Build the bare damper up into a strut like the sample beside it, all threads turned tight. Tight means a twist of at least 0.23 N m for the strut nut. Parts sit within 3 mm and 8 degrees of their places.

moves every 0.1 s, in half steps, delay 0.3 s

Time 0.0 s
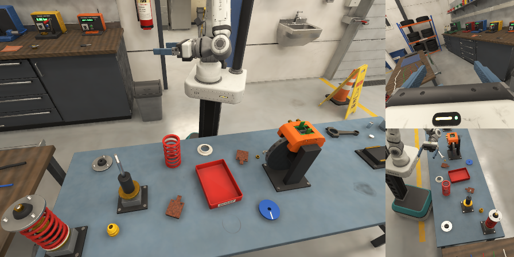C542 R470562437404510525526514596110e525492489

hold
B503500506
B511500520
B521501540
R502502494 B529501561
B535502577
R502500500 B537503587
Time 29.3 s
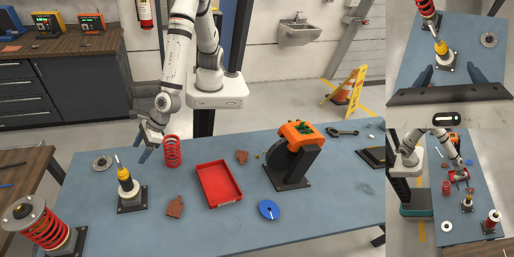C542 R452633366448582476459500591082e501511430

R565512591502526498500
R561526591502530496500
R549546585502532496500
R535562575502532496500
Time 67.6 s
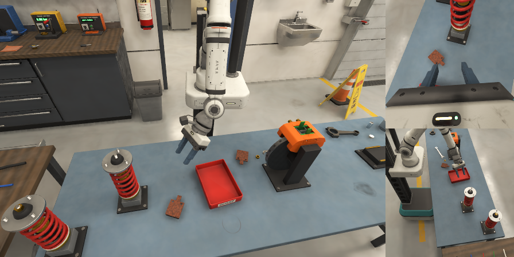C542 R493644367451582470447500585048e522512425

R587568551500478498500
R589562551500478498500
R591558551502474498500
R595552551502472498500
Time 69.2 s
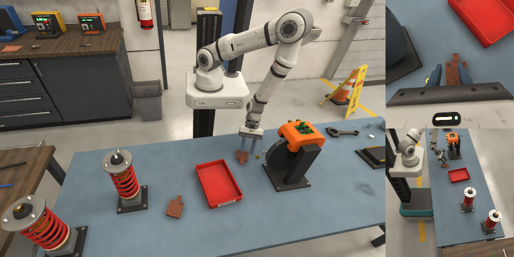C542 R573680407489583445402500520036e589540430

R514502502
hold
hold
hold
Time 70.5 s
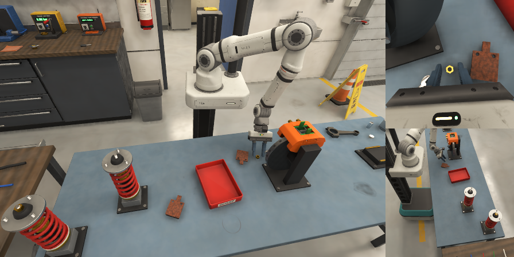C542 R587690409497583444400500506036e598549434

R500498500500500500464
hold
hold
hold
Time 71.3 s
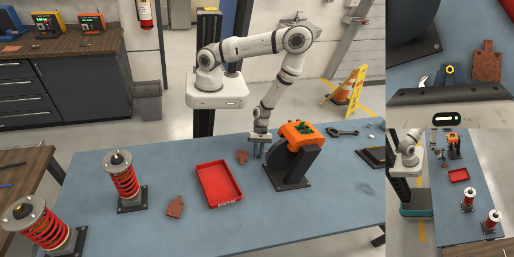C542 R587692409497583444400500506016e599551433

R496474504
R488446506500502500500
R470422494500508500500
R450414477500516500500
R437416461500522500500
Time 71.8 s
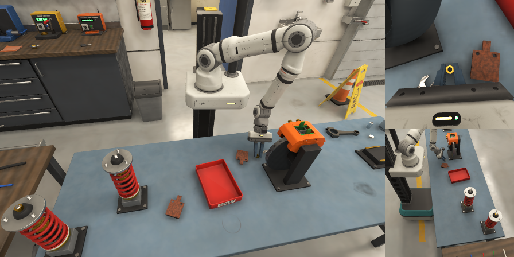C542 R587688409497583444400500506016e598550434

R427422453500524500500
R423428449500526500500
R419432447500528500500
R417434449500528502500
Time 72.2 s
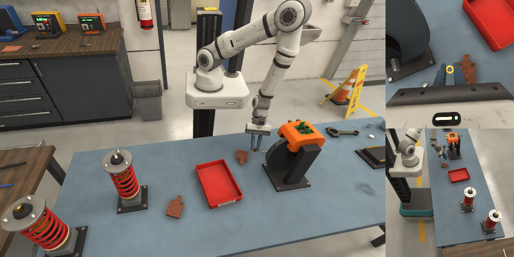C542 R576672404491583445401500517016e586532434

R417436449498528502500
R417436449498528502500
R415438451500526500500
R413438453500524500500
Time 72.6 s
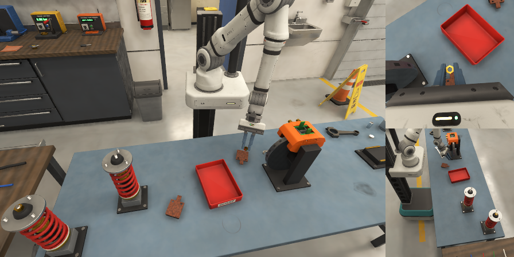C542 R560658393481583448406500535016e567519432

R413438453500522500500
R413438455500518502500
R411438455500516502500
R411440459498516502500
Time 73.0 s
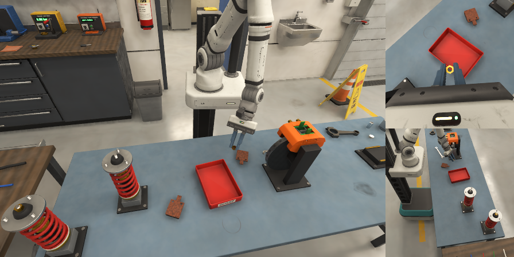C542 R543646383472583452414500551016e550509434

R409440459498516500500
R409442461500514500500
R407442461500512502500
R407444463500510502500
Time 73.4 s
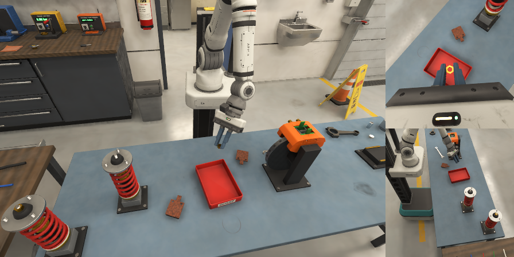C542 R525634374466583456421500561016e536502440

R405446464500510502500
R403448466500508500500
R400450468500508502500
R398452468500508502500
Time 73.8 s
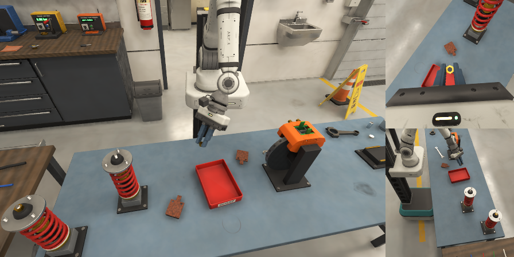C542 R506622366463583459426500567016e526499445

R398454470500508502500
R394458472500506500500
R392462474500506500500
R390470476500506502500
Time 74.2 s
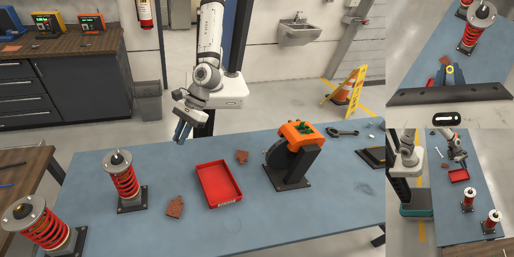C542 R486612359460583461430500572016e519498447

R390478478500506502500
R388488480500508502500
R388498482500510500500
R394520486500510502500
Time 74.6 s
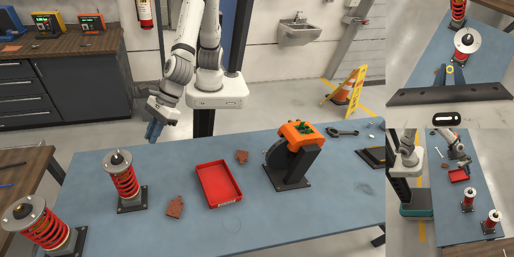C542 R464606354459583463434500575016e511499446

R408538489498510502500
R438548495498508502500
R466546497500506500500
R490530500
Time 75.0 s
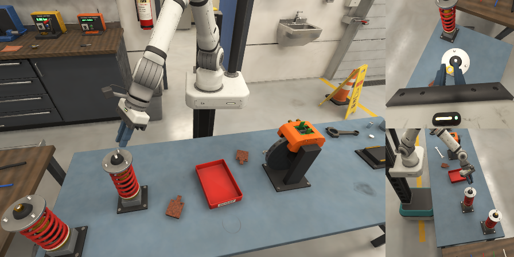C542 R443607350456583466439500579016e502504440

R498514500
hold
hold
hold
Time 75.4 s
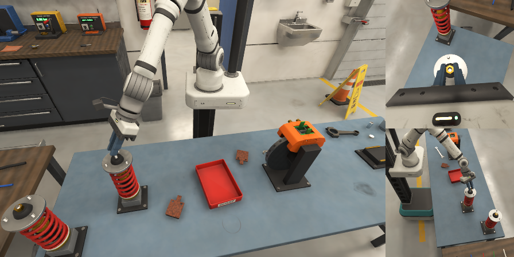C542 R436615350455583467441500581016e496509434

hold
R500502500
R500506500
R500508500
R500510500
R500510500
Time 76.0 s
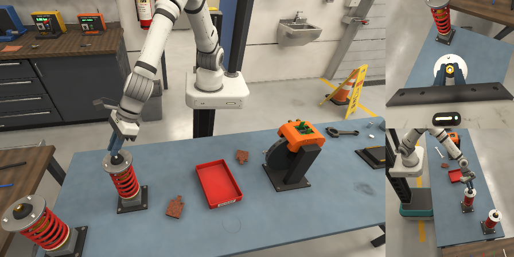C542 R436615350455583467441500581016e496510434

R500512500
R500512500
R500510500
R500506502
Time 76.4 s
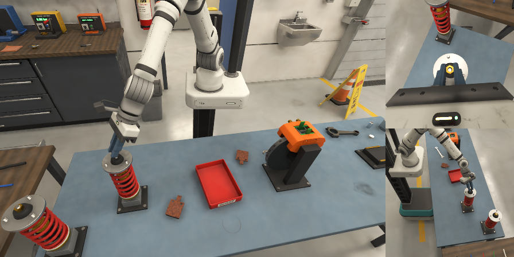C542 R436617350455583467441500581016e495510433

R500504502
hold
hold
R500500500
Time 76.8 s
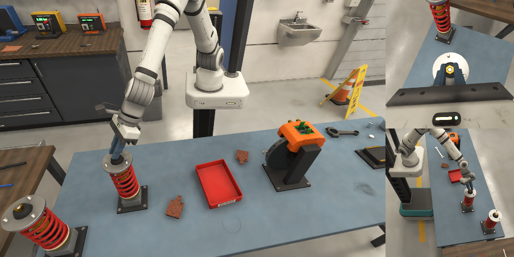C542 R436619350455583467441500581016e495511432

hold
hold
hold
R500500500500500500512
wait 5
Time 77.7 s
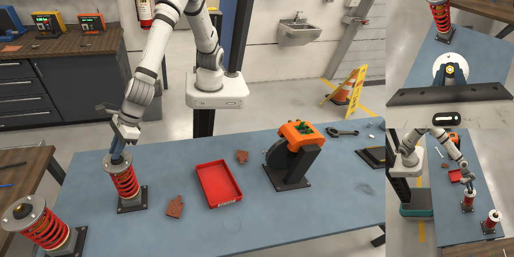C542 R436619350455583467441500581023e495511432

hold
R500500502504500496500
R498500504508500488500
R500502502512500482500
R500504502516500476500
R504506502520500472500
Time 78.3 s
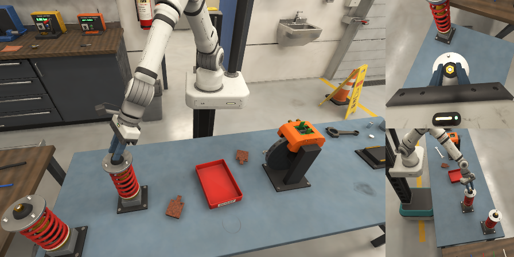C542 R436619350456584468441500581028e495511432

R504506502522500468500
R504506502522500468500
R504504500520500468500
R504504500520500470500
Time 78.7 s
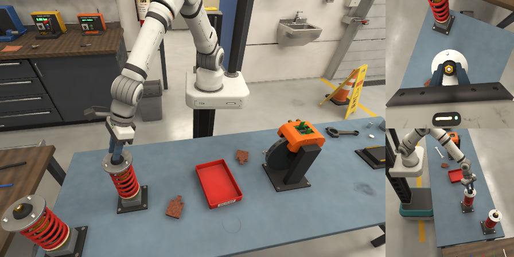C542 R436620350469592478442500581028e492514431

R502504502518500474500
R502504502512500480500
R502502502508500486500
hold
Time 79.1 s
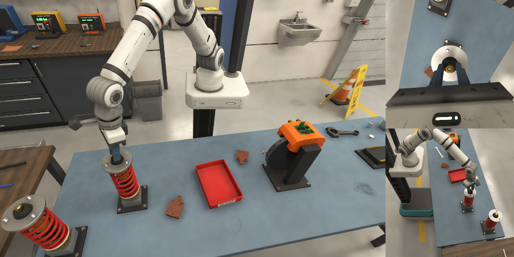C542 R437621350490599493442500581028e486520426

hold
hold
R500500500500500500472
hold
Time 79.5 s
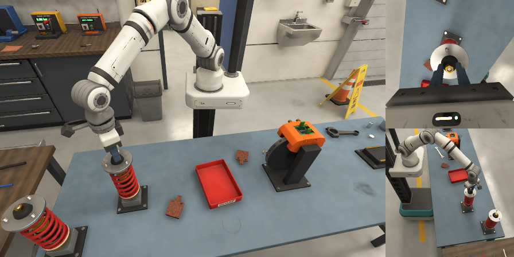C542 R438621351500600500442500581028e482525423

hold
hold
hold
hold
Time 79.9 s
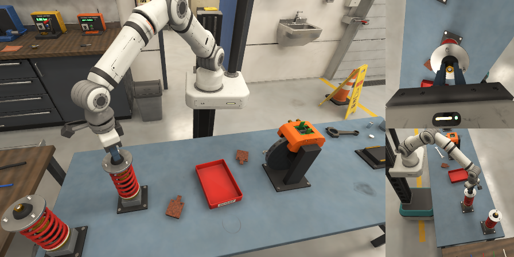C542 R438621350500600500441500581016e482525423

R500502502500502502500
R500502502500536500500
R500502502500580500500
R500502502500608500500
R500502502500614500500
R500502502500616500500
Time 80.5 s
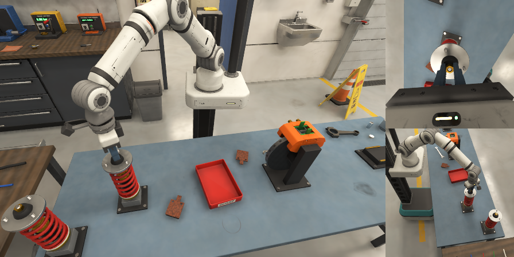C542 R438621350500600500455500589016e482525423

R500502502500616498500
R500502502500616498500
R500500502500616500500
R500500502500616500500
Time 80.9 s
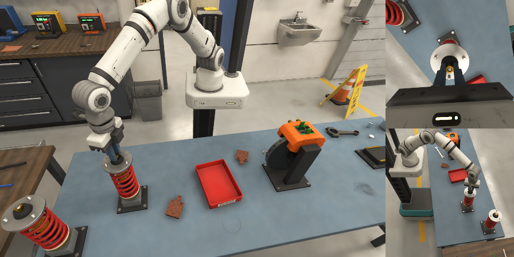C542 R438621350500600500532500595016e482525423

R500500502500616500500
R500500502500614500500
R500500502500614500500
R500500502498616500500
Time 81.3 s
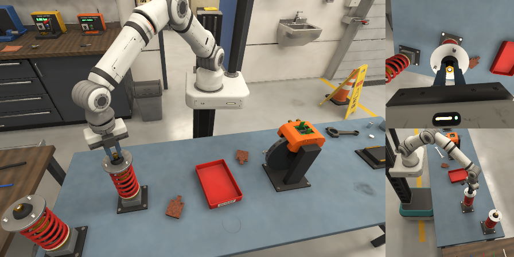C542 R438621350500600500591500542016e482525423

R500500502498616500500
R500500502500616498500
R500500502500616498500
R500500502500616498500
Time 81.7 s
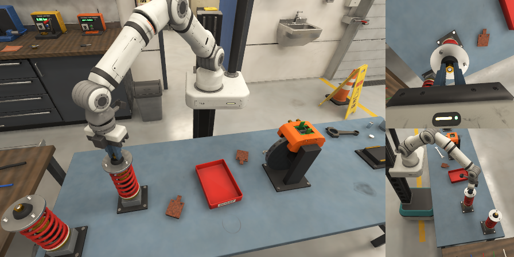C542 R438621350500600500593500464016e482525423

R500500502500614500500
R498500502500614500500
R498500502498616500500
R498500502498616500500
